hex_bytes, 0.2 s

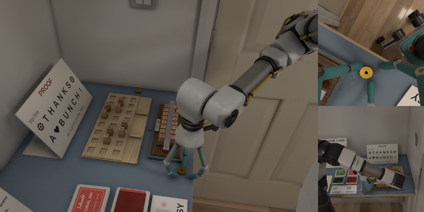R 107 678 502, 0 100 0, -12 0 -99, 38, tips 0 -25 200, 23 13 199, -22 13 199. Base. Camera 691, 3 64 77, 100 -5 0

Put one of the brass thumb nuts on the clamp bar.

7E17CE80E800800800D3880080D8007E17F57F380D7FA800800800800
